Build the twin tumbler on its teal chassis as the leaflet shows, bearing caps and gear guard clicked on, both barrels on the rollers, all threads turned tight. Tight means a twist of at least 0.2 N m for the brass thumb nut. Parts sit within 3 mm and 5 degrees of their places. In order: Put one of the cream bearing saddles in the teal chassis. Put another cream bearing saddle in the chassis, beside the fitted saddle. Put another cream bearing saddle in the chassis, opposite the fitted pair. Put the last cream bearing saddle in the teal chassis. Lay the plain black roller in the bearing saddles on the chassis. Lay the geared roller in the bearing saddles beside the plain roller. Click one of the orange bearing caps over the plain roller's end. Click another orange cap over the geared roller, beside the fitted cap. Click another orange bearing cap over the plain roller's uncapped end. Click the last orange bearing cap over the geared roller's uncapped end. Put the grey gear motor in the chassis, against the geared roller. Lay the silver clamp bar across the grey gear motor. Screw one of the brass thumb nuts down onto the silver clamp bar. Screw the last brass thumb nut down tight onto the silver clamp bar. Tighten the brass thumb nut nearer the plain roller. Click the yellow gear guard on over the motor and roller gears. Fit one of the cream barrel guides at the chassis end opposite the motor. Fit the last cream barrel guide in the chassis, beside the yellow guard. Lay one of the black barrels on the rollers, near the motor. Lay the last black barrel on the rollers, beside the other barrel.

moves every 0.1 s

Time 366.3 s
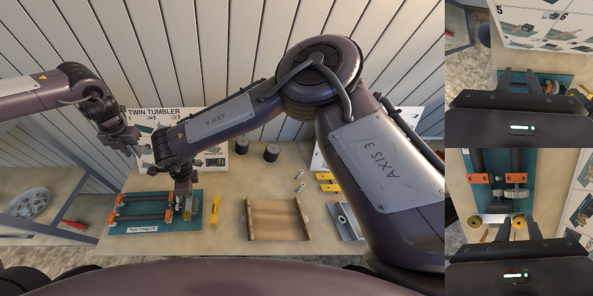C550 R468635310500600500477500597032e532525301 L414615337500600500600500503031e382529273 E500550

R501499498500445500500e497500499
R501499499500444500500e498502500
R501500499500444500500e499504501
R501500499499444500500
R501499499500448500500
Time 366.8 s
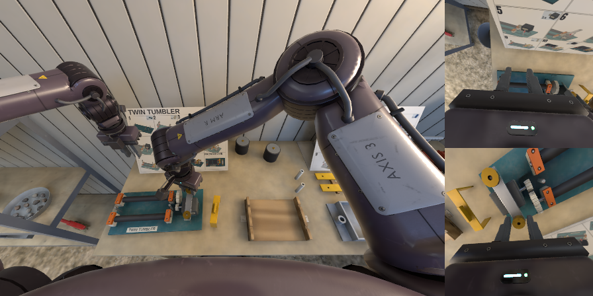C550 R468635310500600499403500526032e531524300 L414614337500600500600500503031e382529272 E500550

R501499499500468500500
R501499498500490500500e498501500
hold
hold
hold
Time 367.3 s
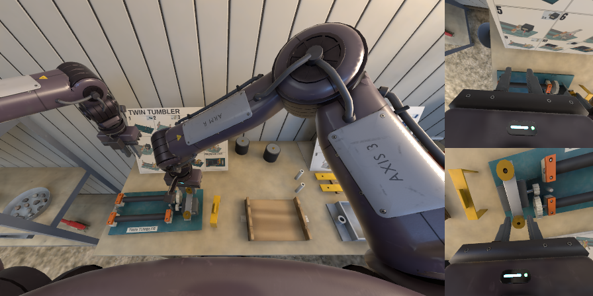C550 R468635309500600499400500508032e530522299 L414615337500600500600500503031e382529273 E500550

hold
R501499499500500500468
hold
hold
hold
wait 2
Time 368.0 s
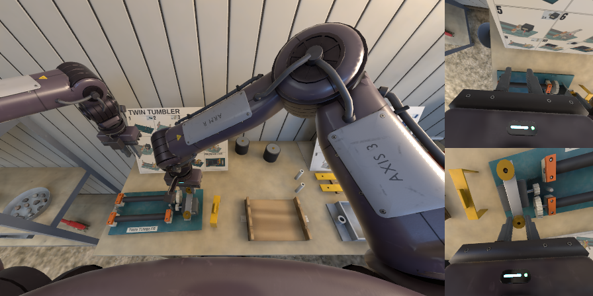C550 R468635310500600499400500508025e530522299 L414615337500600500600500503031e382529273 E500550

R501500499500513500500
R501500499500536500500
R501500499500551500500
R501500499500555500500
R501500499500556500500
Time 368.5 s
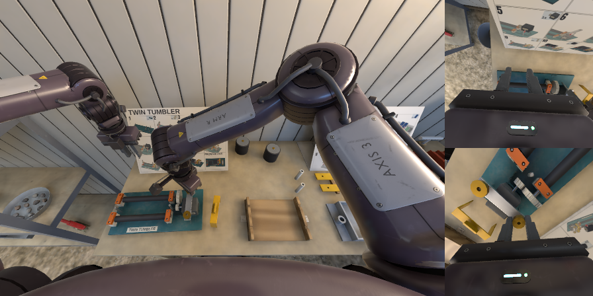C550 R468635309500600499428500570024e533528303 L414615337500600500600500503031e382529273 E500550

R501500499500556500500
R501500499500556500500
R501500499500556500500
R501500499500556500500
R501500499500556500500e501509502
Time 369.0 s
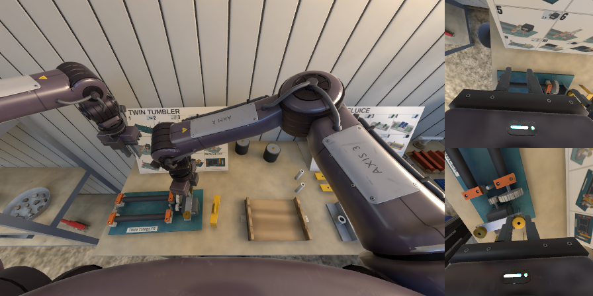C550 R468635310499600500528500596024e537539306 L414615337500600500600500503031e382529273 E500550

R501500499500556500500e498504500
R501500499500556500500e497500499
R501500499500555500500e499502500
R501500498500555500500e498503500
R501500498500556500500e497498499
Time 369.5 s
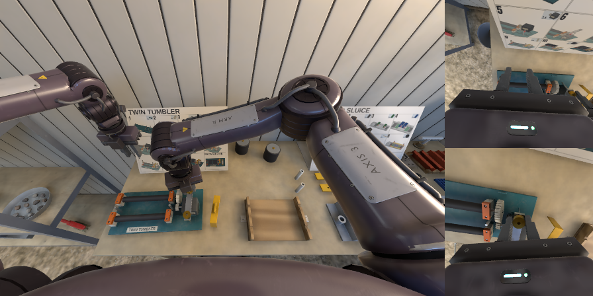C550 R468635310500600500598500520024e537539307 L414614337500600500600500503031e382529273 E500550

R501500498500556500500e497500499
R501500498500556500500e496501499
R501500498500556500500e496500499
R501500498500556500500e498503500
R501500498500556500500e496500499
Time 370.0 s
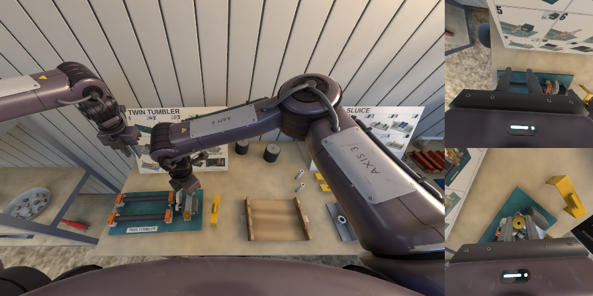C550 R468635310500600501564500423024e537539306 L414615337500600500600500503031e382529272 E500550

R501500498500556500500e496501499
R501500499500556500500e496501499
R501500499500556500500e496501499
R501500499500556500500e498504500
R501500499500556500500e499502500
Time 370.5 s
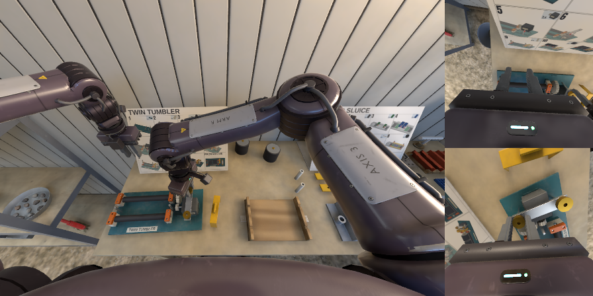C550 R468635310501600500462500408024e536539306 L414614337500600500600500503031e382529273 E500550

R501500499500556500500e498503500
R501500499500543500500
R501500499500520500500
R501500499500505500500
hold
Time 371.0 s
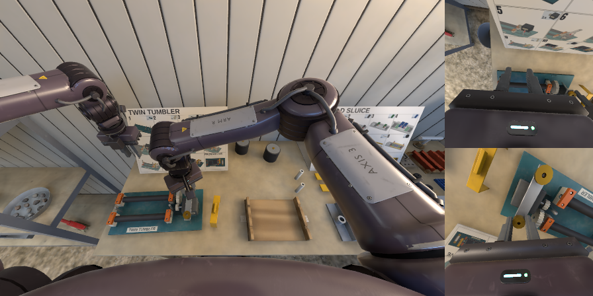C550 R468635310501600500416500446024e537541307 L414615337500600500600500503031e382529273 E500550

hold
R501500499500500500510
R501500499500500500508
hold
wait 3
R501499499500487500500
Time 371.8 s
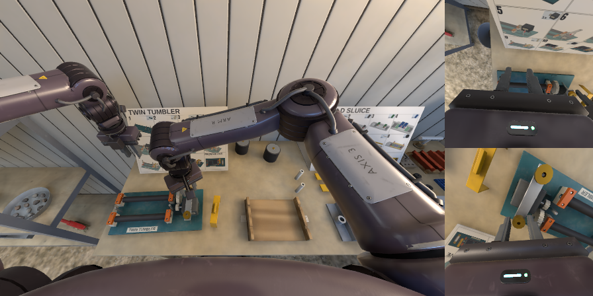C550 R468635310501600499416500446032e537541307 L414615337500600500600500503031e382529273 E500550

R501499498500464500500
R501499498500449500500
R501499499500444500500e492482494
R501499500500444500500
R501499499500444500500
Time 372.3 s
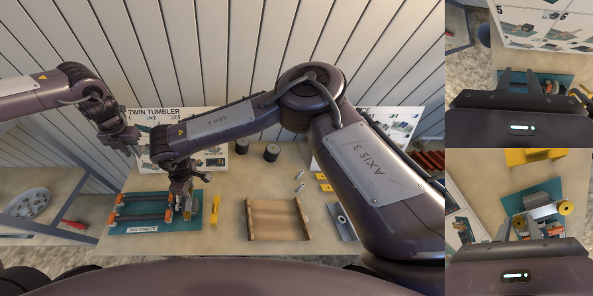C550 R468635310501600500491500400032e534533304 L414614337500600500600500503031e382529273 E500550

R502499499500444500500e492482492
R502499499500444500500
R501499499500445500500e495490495
R501499499500445501500e498496498
R501499499500444500500e499498499
